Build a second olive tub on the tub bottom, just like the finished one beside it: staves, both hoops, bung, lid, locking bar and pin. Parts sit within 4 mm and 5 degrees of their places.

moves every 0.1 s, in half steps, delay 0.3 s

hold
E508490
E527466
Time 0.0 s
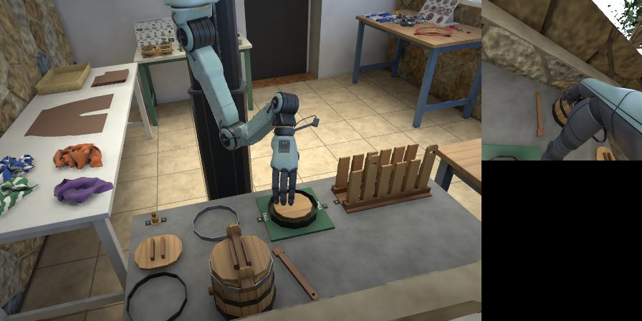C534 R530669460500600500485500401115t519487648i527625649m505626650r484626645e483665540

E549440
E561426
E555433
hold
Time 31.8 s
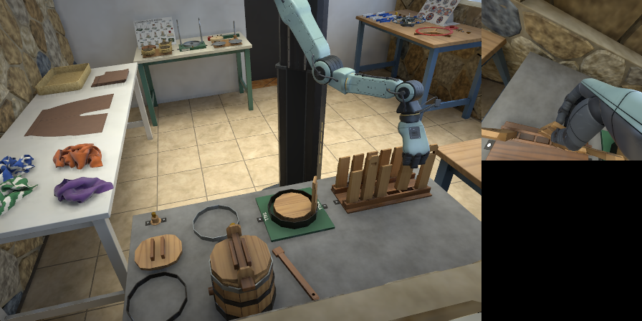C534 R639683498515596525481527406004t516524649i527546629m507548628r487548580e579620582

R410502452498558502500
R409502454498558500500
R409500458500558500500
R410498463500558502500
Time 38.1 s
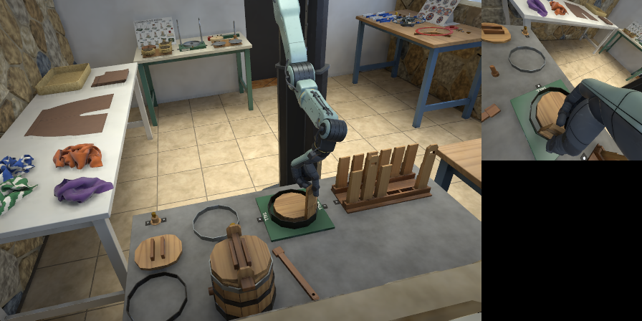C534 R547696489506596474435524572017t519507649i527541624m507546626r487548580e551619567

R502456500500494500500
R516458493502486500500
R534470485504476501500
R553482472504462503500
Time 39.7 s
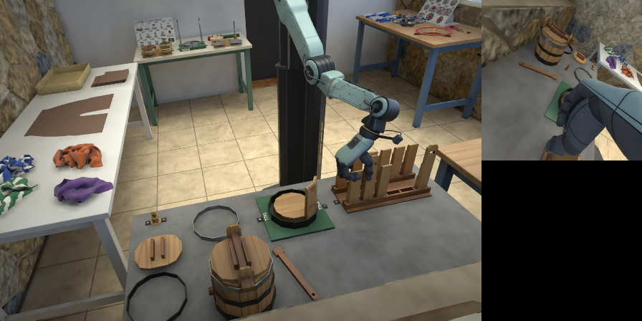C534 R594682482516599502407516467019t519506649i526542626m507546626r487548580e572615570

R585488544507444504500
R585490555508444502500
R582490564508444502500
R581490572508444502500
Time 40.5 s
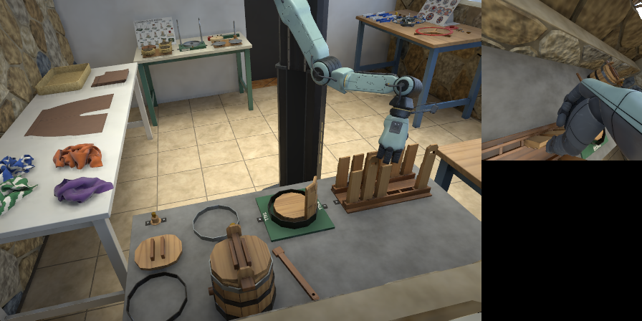C534 R629678504500598520460519410019t519506649i526542626m507546626r487548580e580622587

R562522583508454500500
R551536576508460500500
R539546557506470499500
R523554536504482499500
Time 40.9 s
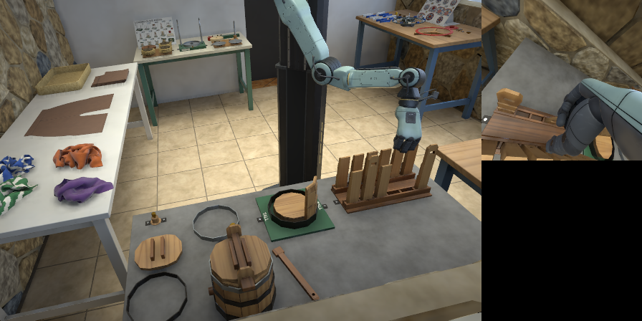C534 R645680524489596524498524403019t519506649i526542626m507546626r487548580e582625596

R508556520502492498500
R500550510
R498536508
R499522506
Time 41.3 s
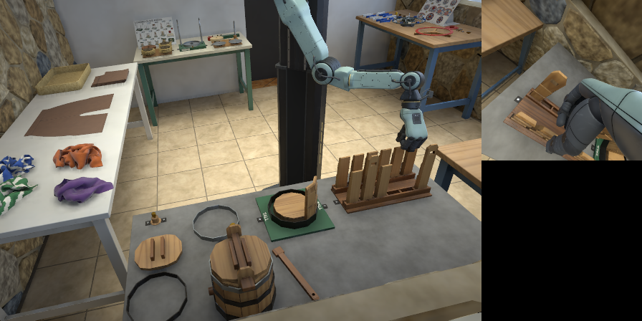C534 R652690535484595525518528406019t519506649i526542626m507546626r487548580e582627599

R499510504500500500500
hold
hold
hold
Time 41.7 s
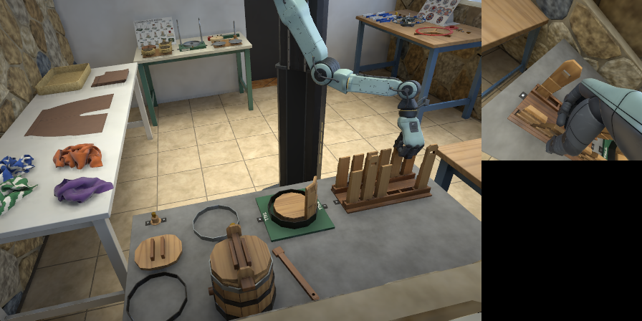C534 R652698537484595526518528406019t519506649i526542626m507546626r487548580e582627600

hold
Rt500523500
Rt497520501
Rt499528497
Rt500530494i500498499
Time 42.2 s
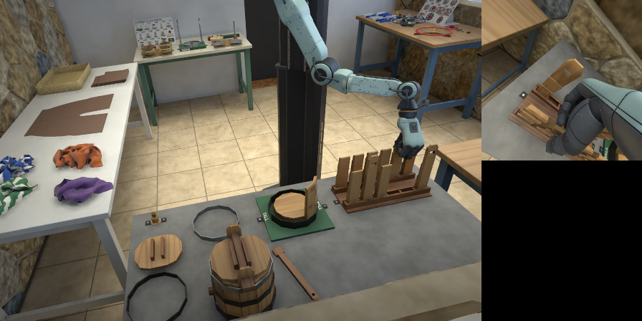C534 R652697537484595526518528406014t519511649i526542626m507546626r487548580e582627600

Rt499533492i500496498
Rt498533491i500493496m500499500
Rt497533490i500493496m501497499
Rt496533490m501495498
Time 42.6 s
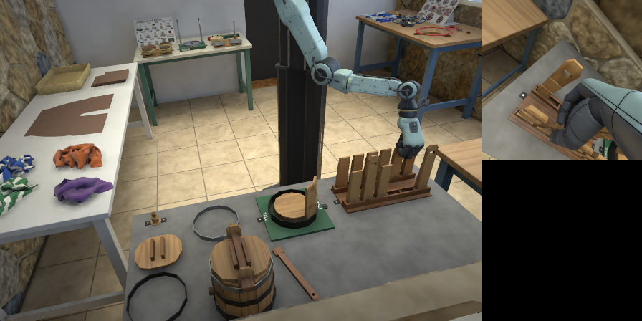C534 R652697537484595526518528406004t518523649i526546628m507547626r487548580e582627600

Rt495533490i499492495m501493498
hold
hold
R498492502
R498478502
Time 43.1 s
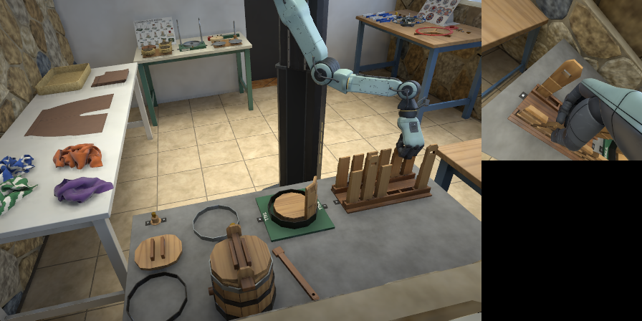C534 R652697537484595525518528406004t516523649i526546629m507548628r487548580e582627600

R501460496500502500500t503532491i500494495m500498497
R500450492500504500500i500491492m499496496
R500454471500514500500t502532491m499494494
R497466448500526500500i499491492
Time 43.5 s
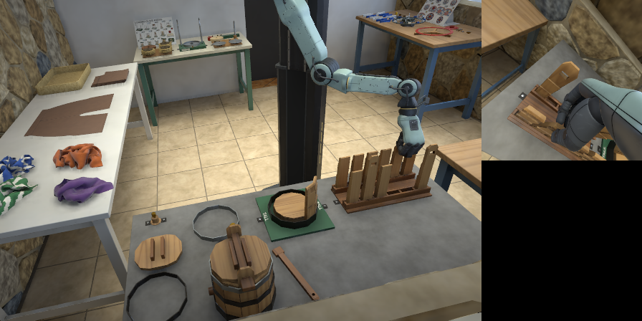C534 R652693536484596525518528406004t516524649i526546629m507548628r487548580e581627600

R489478426500540500500
R478486410498550500500t502532492i498492492m501493497
R466488407496554499500
R455488411496558499500
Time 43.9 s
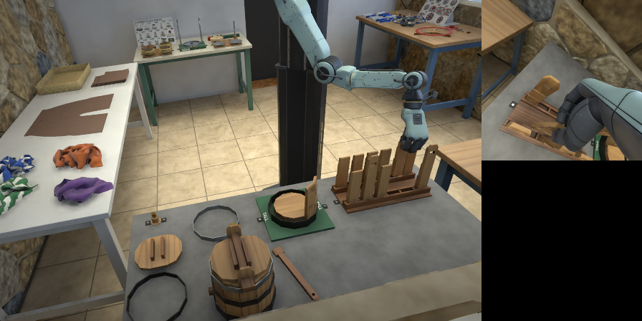C534 R651685526490596527499527404004t516524648i527546629m506549627r487548580e586622593

R446488417496558499500
R439490422496558499500
R432490426496558497500
R427488431496558497500
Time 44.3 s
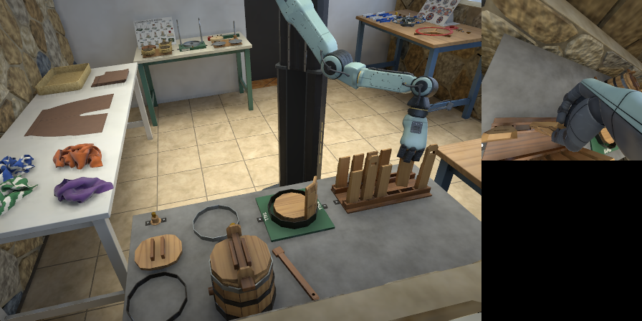C534 R640682504505596527453526416004t516524648i526547629m507549628r487548580e589612580

R419486438498558498500
R414484441498556498500
R409486446498556498500
R406486452498558498500
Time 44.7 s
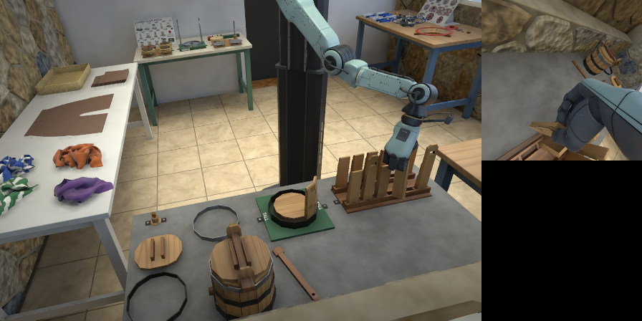C534 R626680490517596521424526441004t516524648i526547629m507549628r487548580e586604568

R401486455498558498500
R398486460500558498500
R395486466500558498500
R391488473500558498500
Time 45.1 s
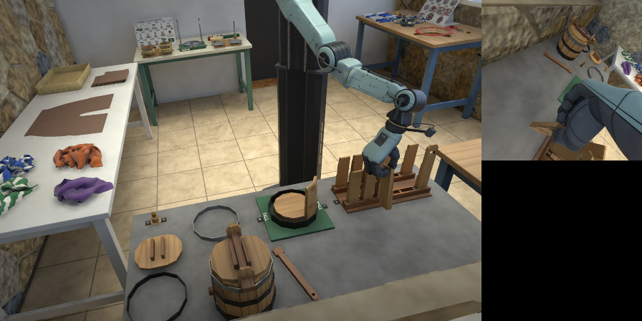C534 R603677477527596508405528485004t516524648i526547629m507549628r487548580e578598557

R388490478503556496500
R387490484503556496500
R388494491502558498500
R388498499504558499500
